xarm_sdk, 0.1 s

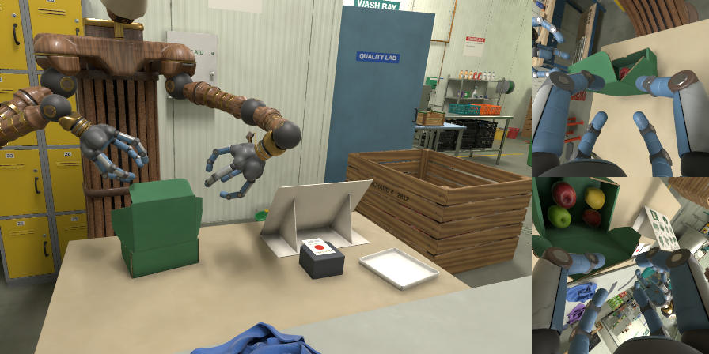R 587 -62 342, 26 71 -66, 41 54 74, 72, tips 0 -46 179, 46 0 179, 0 46 179, -45 0 179. L 728 169 320, -60 -51 -62, -59 81 -9, 72, tips 0 46 179, 46 0 179, 0 -46 179, -46 0 179. Base. Camera 1765 -262 682, -82 48 -29, 49 87 5
right.set_servo_cartesian([587.4, -62.2, 342.0, 131.8, -8.7, 152.4])
right.set_gripper_position(312)
right.move_thumb(0.0, -45.6, 178.7)
right.move_index(45.6, 0.0, 179.2)
right.move_middle(-0.1, 45.6, 178.8)
right.move_ring(-45.2, 0.3, 179.0)
left.set_servo_cartesian([728.3, 168.5, 319.6, -171.5, -51.4, -150.6])
left.set_gripper_position(313)
left.move_thumb(0.0, 45.8, 179.1)
left.move_index(45.8, -0.1, 178.8)
left.move_middle(0.2, -45.8, 179.0)
left.move_ring(-45.7, -0.3, 179.2)
base.move(0.0, 0.0, 0.0)

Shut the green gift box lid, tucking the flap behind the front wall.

right.set_servo_cartesian([614.3, -112.9, 357.2, 138.1, -15.7, 154.5])
right.set_gripper_position(313)
right.move_thumb(0.0, -45.7, 178.7)
right.move_index(46.0, 0.1, 179.1)
right.move_middle(-0.1, 46.3, 178.6)
right.move_ring(-45.6, 0.4, 179.0)
left.set_servo_cartesian([728.8, 167.8, 319.3, -171.5, -51.4, -150.6])
left.move_thumb(0.0, 46.0, 179.1)
left.move_index(46.0, -0.2, 178.6)
left.move_middle(0.2, -45.9, 179.0)
left.move_ring(-46.1, -0.3, 179.3)
base.move(-0.1, -0.1, 0.0)
